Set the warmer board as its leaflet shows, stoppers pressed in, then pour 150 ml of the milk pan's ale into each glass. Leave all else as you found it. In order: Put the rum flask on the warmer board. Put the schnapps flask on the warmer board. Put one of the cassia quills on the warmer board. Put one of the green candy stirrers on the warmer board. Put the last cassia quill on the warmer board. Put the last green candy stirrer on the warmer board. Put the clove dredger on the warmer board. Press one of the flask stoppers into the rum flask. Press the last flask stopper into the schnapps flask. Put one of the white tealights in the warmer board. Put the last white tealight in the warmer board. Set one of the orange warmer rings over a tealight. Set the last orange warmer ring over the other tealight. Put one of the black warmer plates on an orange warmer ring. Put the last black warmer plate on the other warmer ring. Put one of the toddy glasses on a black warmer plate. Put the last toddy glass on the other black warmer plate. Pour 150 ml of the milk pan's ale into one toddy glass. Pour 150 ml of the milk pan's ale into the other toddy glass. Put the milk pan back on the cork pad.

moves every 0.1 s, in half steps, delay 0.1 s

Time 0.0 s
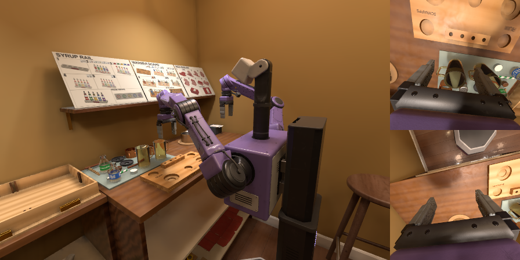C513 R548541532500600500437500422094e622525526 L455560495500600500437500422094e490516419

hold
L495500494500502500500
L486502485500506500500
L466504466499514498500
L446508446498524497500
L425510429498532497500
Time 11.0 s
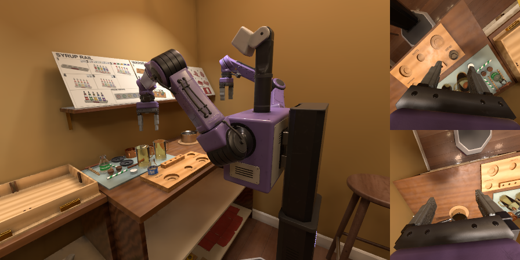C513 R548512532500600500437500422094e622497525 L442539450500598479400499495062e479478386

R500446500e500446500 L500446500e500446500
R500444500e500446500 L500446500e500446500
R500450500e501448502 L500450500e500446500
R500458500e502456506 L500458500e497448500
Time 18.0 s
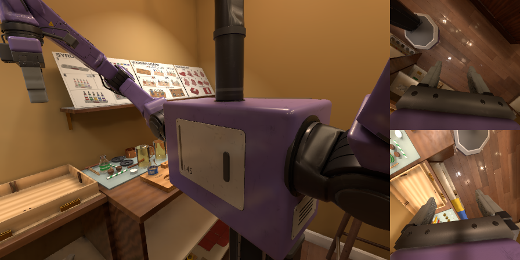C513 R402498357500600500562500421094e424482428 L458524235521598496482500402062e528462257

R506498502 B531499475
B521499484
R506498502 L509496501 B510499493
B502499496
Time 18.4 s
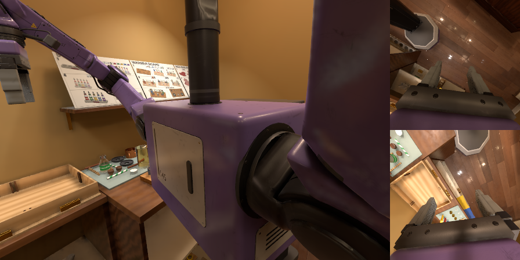C513 R391498358500600500555500417094e419482428 L437524232520598494474500403062e509462249

R507496500 B499499494
B500499489
B500499483
L494502501 B500499479
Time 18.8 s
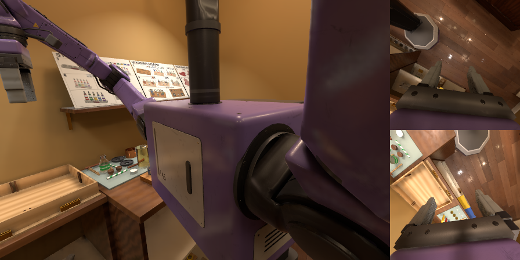C513 R392497360500600500554500416094e420482429 L436524233519598494473499404062e507461249

L496502502 B500499475
R503500502 B500499471
B500499467
B500499462
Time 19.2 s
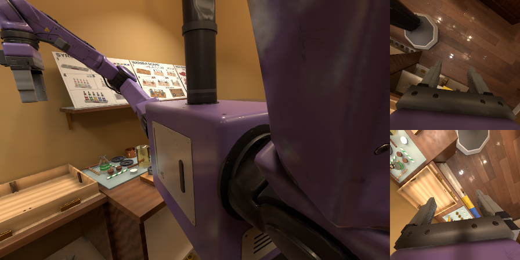C513 R392497369500600500548500412094e426482435 L427524239519598492466500406062e500461249

R499500502 L497500501 B500499458
B499499454
B499499450
B500499446
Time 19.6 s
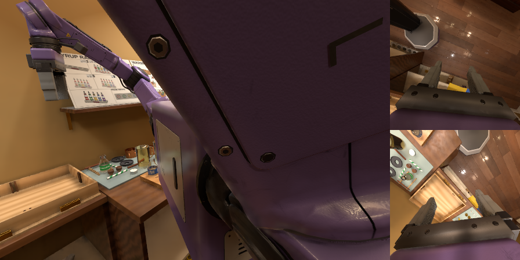C513 R396498383500600500536500407094e438482445 L415524250518598490455500411062e488462252

B500499443
R499500502 L499500502 B500499440
B499499436
B499499433
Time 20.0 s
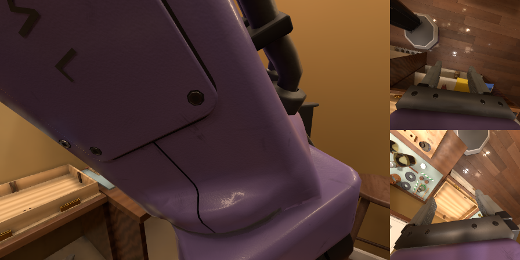C513 R405497403500600500520500402094e456482457 L400524268516598487440500420062e472462257

B499499430
B500499427
R502500500 B500499424
B499499422
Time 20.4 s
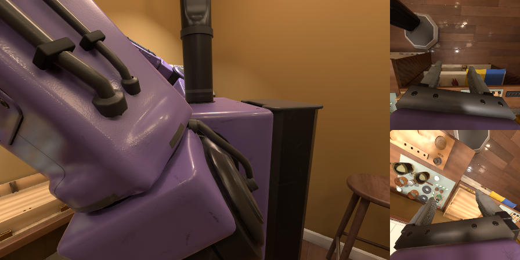C513 R419497425500600500499500400094e481482466 L386524294513598484425499434062e455462268

B499499421
L502498500 B499499418
B499499417
B499499415
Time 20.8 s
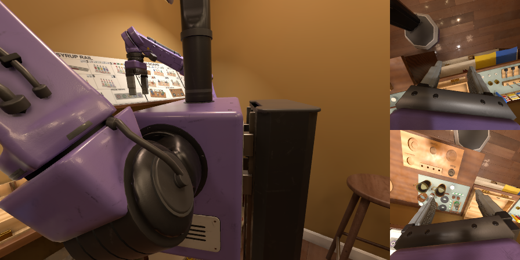C513 R441497444500600500475500403094e511482470 L378524326509598481411500454062e438462284

B499499414
B499499414
B499499413
B499499412
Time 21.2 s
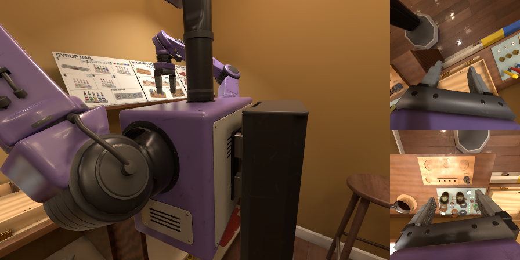C513 R469498460500600500451500413094e543482467 L377524361504598480402500479062e425462305

B498498412
B498498413
B499498413
B499498414
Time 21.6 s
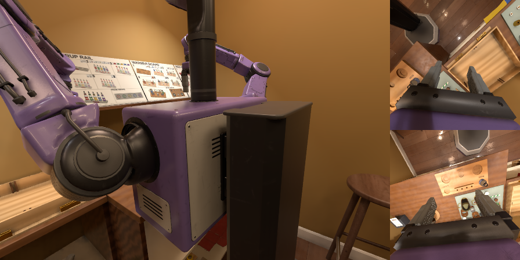C513 R500498467500600500430500429094e574482454 L386524396499598479400500505062e418462329

B499498415
B499498416
B499498417
B499498420
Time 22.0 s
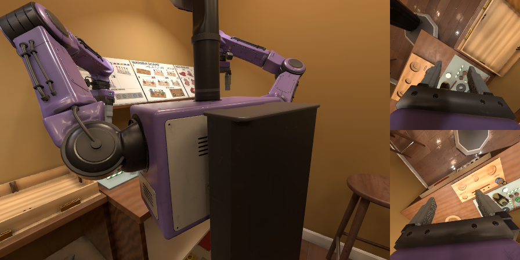C513 R532498466500600500414500449094e600482435 L403524427493598480405500530062e417462354

B499498421
B499498424
B499498426
B499498429
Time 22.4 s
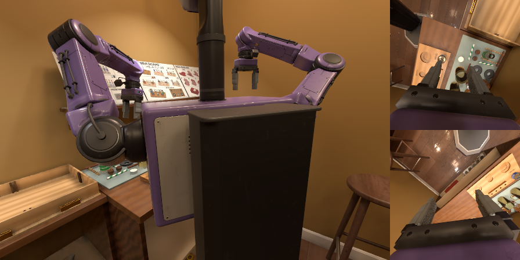C513 R560497458500600500404500471094e618482412 L426524450489598482415500552062e422462377

B499498432
B500498435
B500498438
B499498442
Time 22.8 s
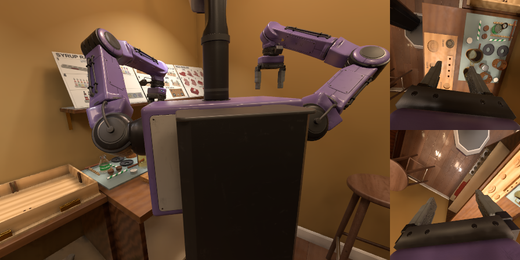C513 R583497446500600500400500491094e630482389 L450524466485598485427499569062e430462395

B499497446
B499497449
L498500498 B499497454
R498500502 B499497458
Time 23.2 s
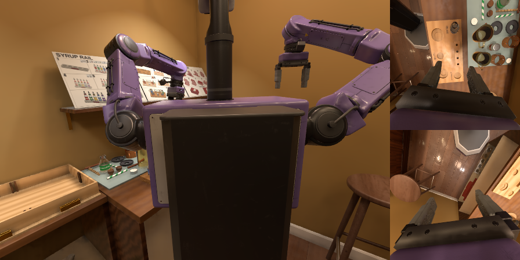C513 R598497433500600500400500508094e636482369 L471524475483598488440499580062e440462408

B498497461
B498497466
B498497469
B498497474
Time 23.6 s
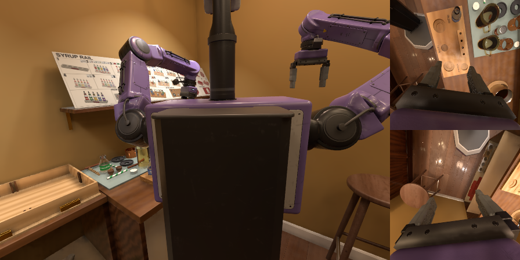C513 R608498423500600500402500520094e638482354 L486524479482598490450499586062e447461417

B498497480
L498500500 B498497484
R497498503 L496500501 B498497488
B498497493
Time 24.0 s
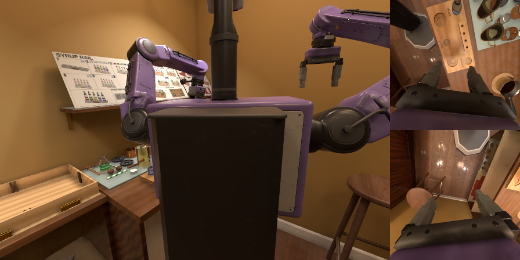C513 R613498416500600500403500526094e638482346 L495524481481598491455499590062e452461421

R498500500
hold
hold
hold
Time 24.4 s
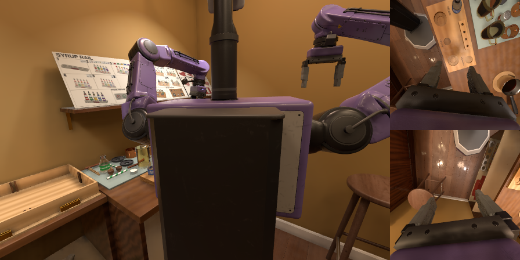C513 R613497415500600500404500527094e638482345 L496524481481598491457499590062e453461421

B500500500 E504500
E523498
E555496
E588494
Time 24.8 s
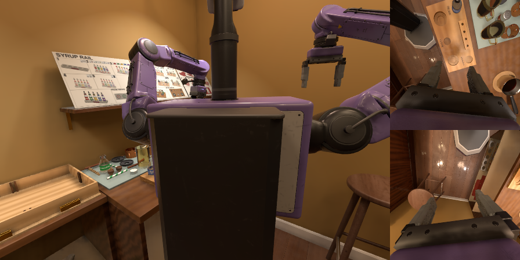C513 R614498415500600500404500527094e638482345 L496524481481598491457499590062e453461422

E611492
E617492
E605493
E576495
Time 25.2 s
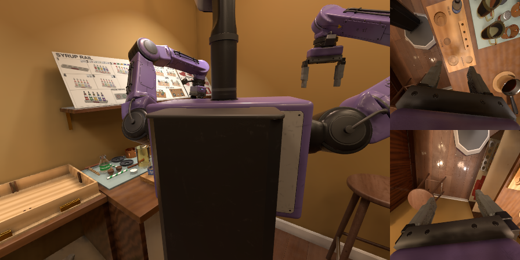C513 R613497415500600500404500527094e638482345 L496524481481598492457499590062e453461421

hold
hold
hold
hold
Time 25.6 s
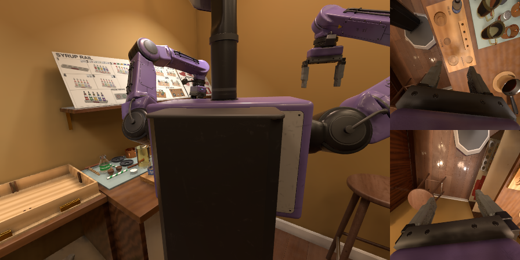C513 R614498415500600500404500527094e638482345 L496524481481598491457499590062e453461421

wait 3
L486506497499500502500
L469512496496498503500
L436524493495498506500
L408536492495498511500
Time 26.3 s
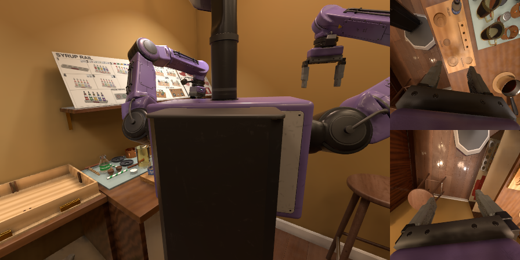C513 R614498415500600500404500527094e638482345 L494525480480598491456500590062e452461421

L385546490493498514500
L372550488492496516500e436510493
L368552486491496518500e434514494
L368552486491496518500
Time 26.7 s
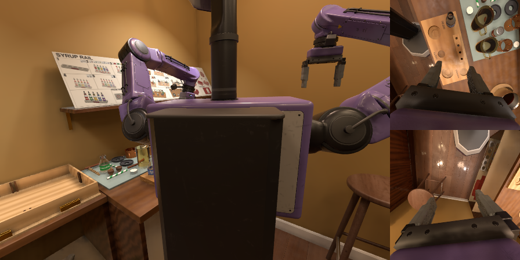C513 R613497415500600500404500527094e638482345 L477532479474596487455500589062e443462420

L366554487491496518500
L366552487492496516500
L366552487492496516500e443524494
L366552487489496517500e445528495
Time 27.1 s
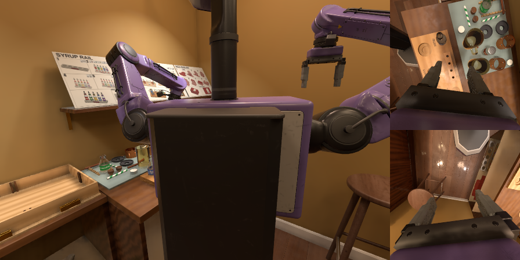C513 R614498415500600500404500527094e638482345 L455541477465592482453500588062e432465419

L366552487489496517500e446530496
L366552487491498518500e450530498
L366552487491498518500e451532496
L367552485491498518503e454534498
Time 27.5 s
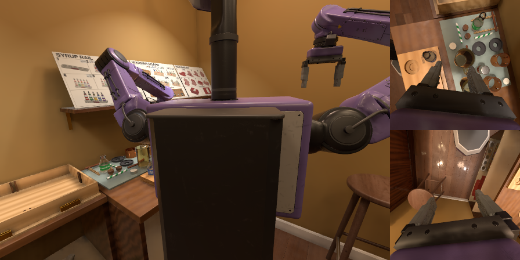C513 R613497415500600500404500527094e638482345 L432550475458587476451500587062e423470418

L367552485491496518500e458538499
L366552487491496518500e459540502
L366552487491496518500e461542503
L366552487489496517500e462544504
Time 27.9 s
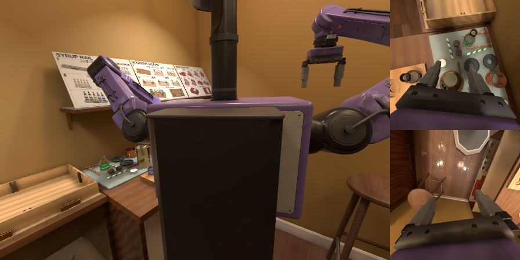C513 R613498415500600500404500527094e638482345 L410559473450582470449500586065e415476417

L370550487490496515500e466544506
L378546489492498516500e470544507
L404536491494498513500e478536505
L430524492496500509500
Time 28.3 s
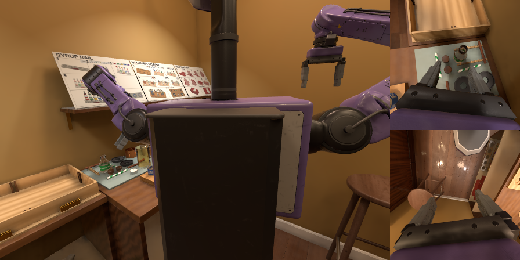C513 R613497415500600500404500527094e638482345 L388567471444575465447501585065e409484418

L462512497497500505500
hold
L496500500501500503500
hold
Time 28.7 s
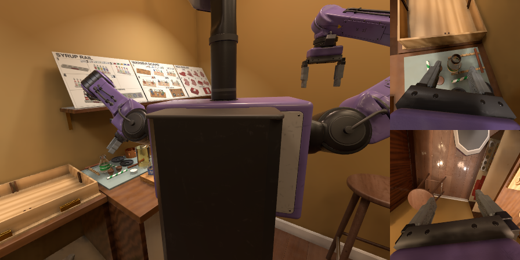C513 R613497415500600500404500527094e638482345 L379570470442572463447501585065e407487419

hold
L495510497
L490522493
L481540488
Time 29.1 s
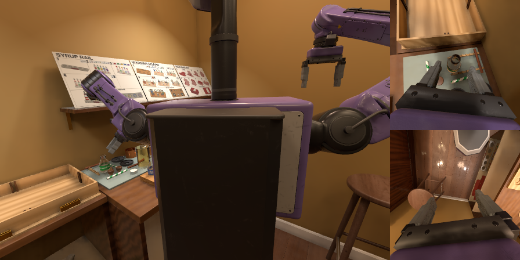C513 R613497415500600500404500527094e638482345 L379571470441572463447500585065e407487419

L476554486e481532502
L470564483e478538500
L469568482e478540500
L471564481e482536500
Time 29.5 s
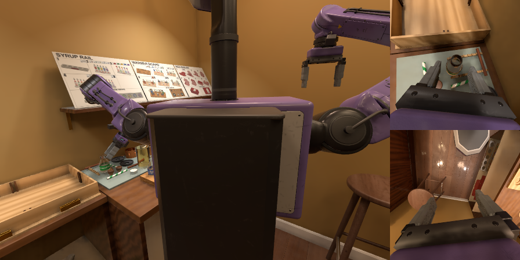C513 R614497415500600500404500527094e638482345 L375579468441572463446500584065e405491419

L475558483e486534502
L482546487e488528501
L487532491
hold
